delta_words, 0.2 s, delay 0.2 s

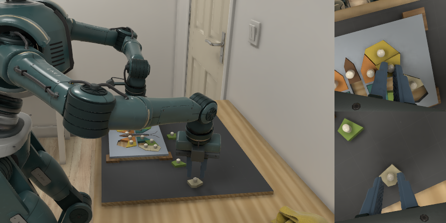R 97 519 860, 2 98 22, 100 0 -9, 24. L -115 519 1183, -17 97 16, 33 -10 94, 11. Base. Camera 571, 1 37 93, 100 -4 0

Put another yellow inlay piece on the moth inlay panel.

R down 14 near 1 L down 6 away 1 tipnear 3 tipleft 1 close 11 B500500500
